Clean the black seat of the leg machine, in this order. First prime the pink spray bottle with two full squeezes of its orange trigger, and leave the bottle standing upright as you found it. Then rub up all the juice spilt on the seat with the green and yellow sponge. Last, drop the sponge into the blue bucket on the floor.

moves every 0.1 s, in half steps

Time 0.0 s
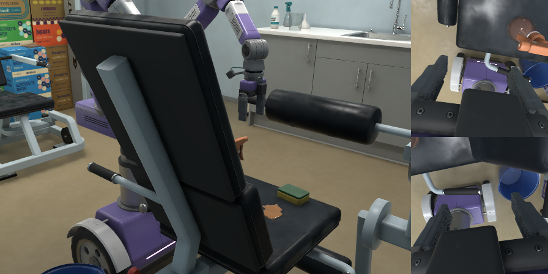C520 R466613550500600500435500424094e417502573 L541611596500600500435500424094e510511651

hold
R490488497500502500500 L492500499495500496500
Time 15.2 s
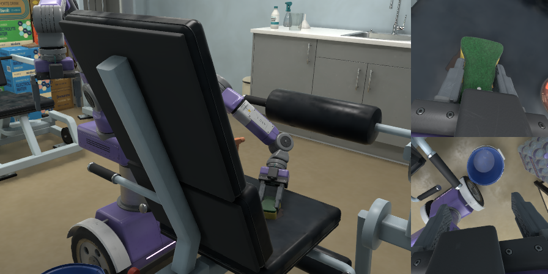C520 R400584522500600500410500457094e384520595 L551674549474568431407501536046e509592612

L437506499501520503500
L454506479
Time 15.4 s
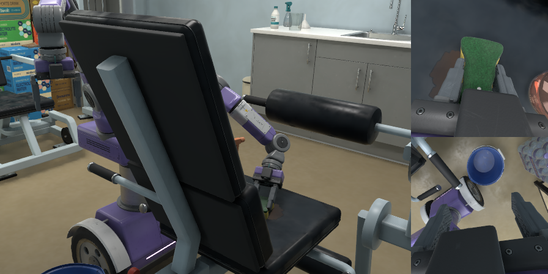C520 R400584522500600500410500457094e384520595 L545674548469568433409501542046e507591611

L480508464502500501500
L522506469502488501500
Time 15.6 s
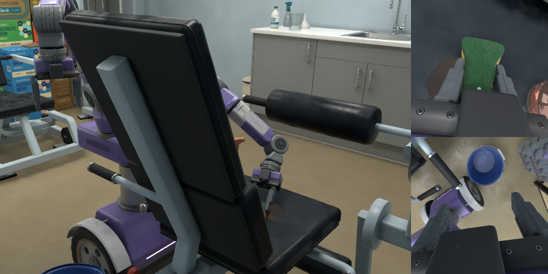C520 R400584522500600500410500457094e384520595 L544674545469568433409500542046e506592610

L561506486500478500500
L585508498500472500500
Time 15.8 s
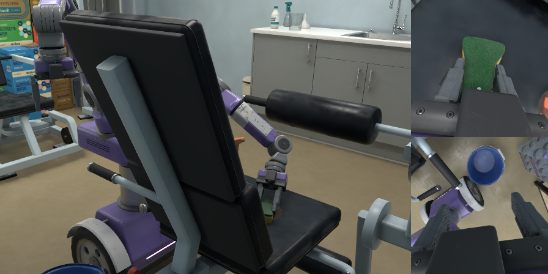C520 R400584522500600500410500457094e384520595 L550674543474568431407500536046e509594612

L590506500501472498500
L590506500501472498500
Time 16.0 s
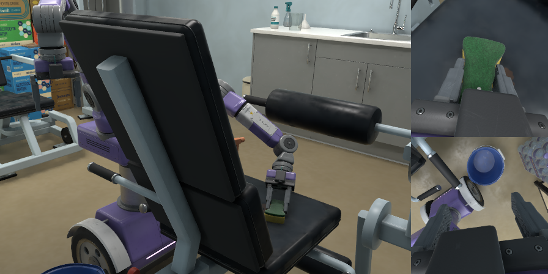C520 R400584522501600500410500457094e384520595 L561674542482568429403500524046e513597614

L585506509501472498500
L557508546
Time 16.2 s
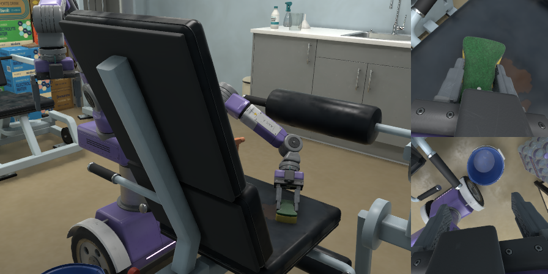C520 R400584522500600500410500457094e384520595 L567674543487568428401500517046e516600618

L520508580501496498500
L475506565502510501500
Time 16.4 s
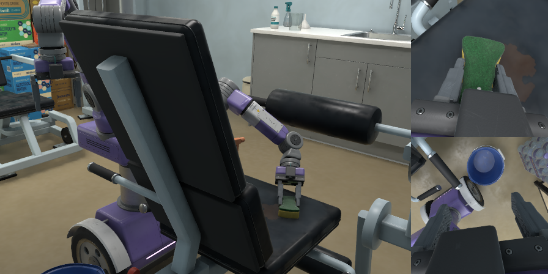C520 R400584522500600500410500457094e384520595 L570674552489567427401501516046e517596618

L442508530504522501500
L425508505504528501500e469488478
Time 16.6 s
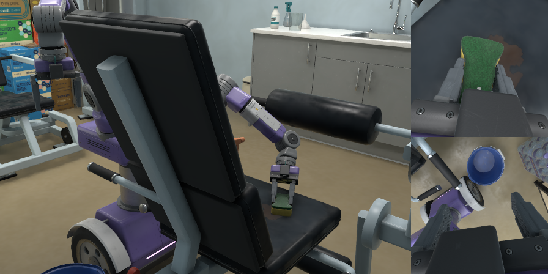C520 R400584522500600500410500457094e384520595 L563674554482568429403501525046e515593617

L420506501502528501500
L418506501502528501500
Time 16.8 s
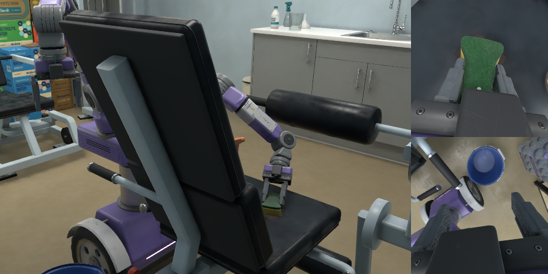C520 R400584522500600500410500457094e384520595 L555674554476568431406501534046e512591614

L429506498501524503500
L481506494501506503500
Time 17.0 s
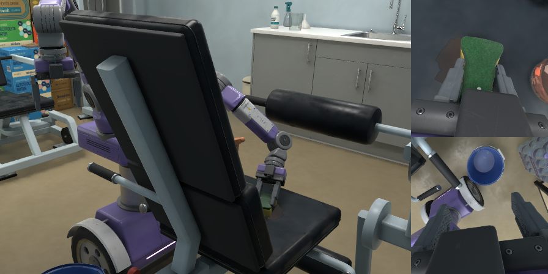C520 R400584522500600500410500457094e384520595 L549674553471568433409501541046e509590612

L535506488501486503500
L568506484500474500500
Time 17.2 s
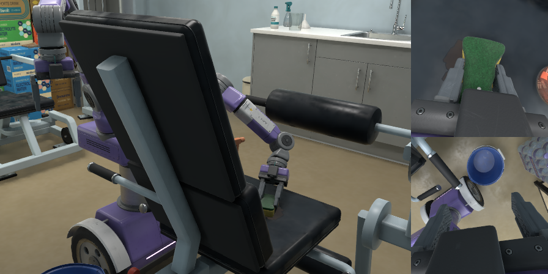C520 R400584522500600500410500457094e384520595 L554674552474568431406499534046e511591613

L579506483501470498500
L583506485501468498500
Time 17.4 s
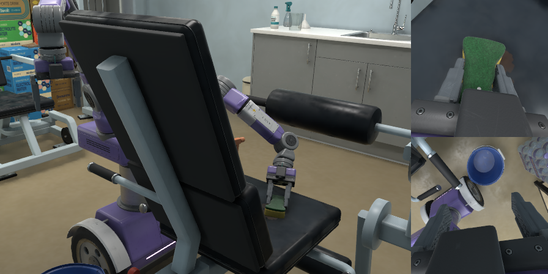C520 R400584522501600500410500457094e384520595 L562674550482568429403500525046e514594615

L578506485501470498500
L551506491501480498500
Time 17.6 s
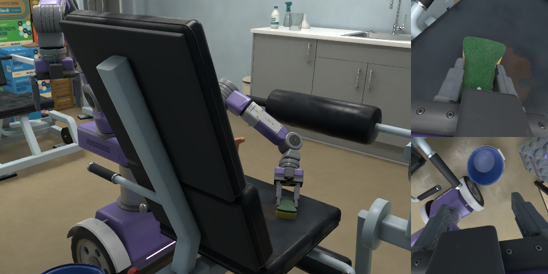C520 R400584522500600500410500457094e384520595 L570674548489568427401500515046e516597617

hold
L506506500
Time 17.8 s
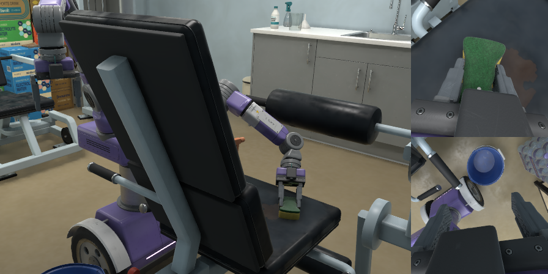C520 R400584522501600500410500457094e384520595 L571674548490568427401500514046e517598618

hold
hold
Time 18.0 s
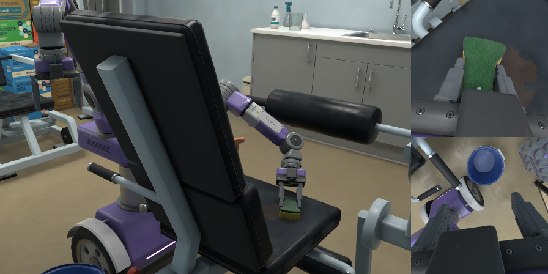C520 R400584522500600500410500457094e384520595 L571674548490568427401500514046e517598618

hold
L503508503e507500504
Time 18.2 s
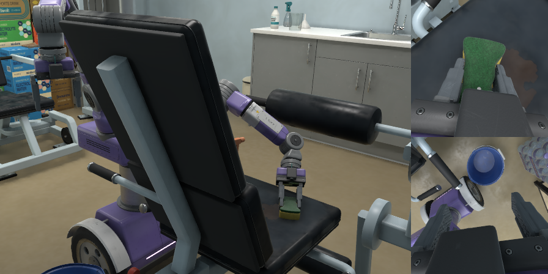C520 R400584522500600500410500457094e384520595 L571674548490568427401500514046e517598618

Le517490514
Le522486517
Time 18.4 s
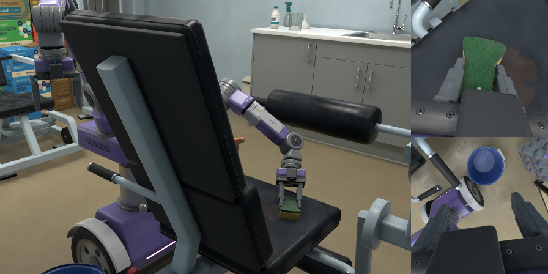C520 R400584522501600499410500457094e384520595 L571674548490568427401500514046e519597619

Le520486517
Le520492521
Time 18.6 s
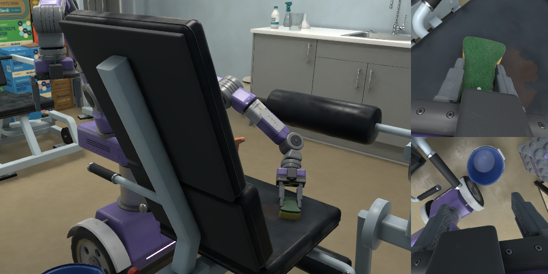C520 R400584522500600500410500457094e384520595 L571674548490568427401500514046e521595621

Re502500501 Le520490521
L499508502502500501500e524488529
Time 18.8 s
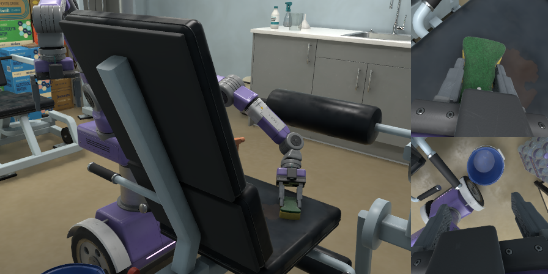C520 R400584522500600500410500457094e384520595 L571674548490568427401500513046e522594623

L501490504e517480518
L498466506502502501500e504462508
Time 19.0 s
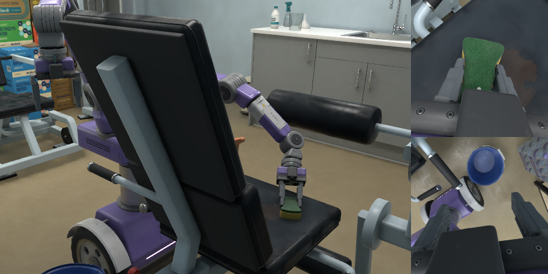C520 R400584522500600500410500457094e384520595 L571672549490568427401500513045e524592625

L491438516502506501500e501432511
L485412533500508500500
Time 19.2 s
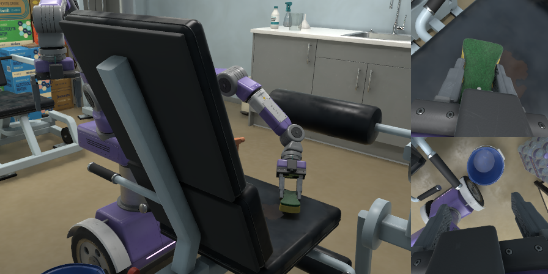C520 R400584522500600500410500457094e384520595 L571667550489568428401500515045e525586626

L482404551500508500500
L477404558501508503500
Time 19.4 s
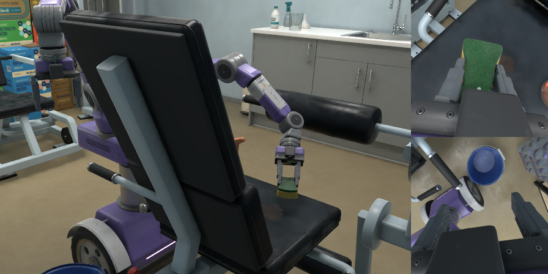C520 R400584522500600500410500457094e384520595 L568654556487568428402500518045e524574629

L475406564501510503500
L475406565499510502500
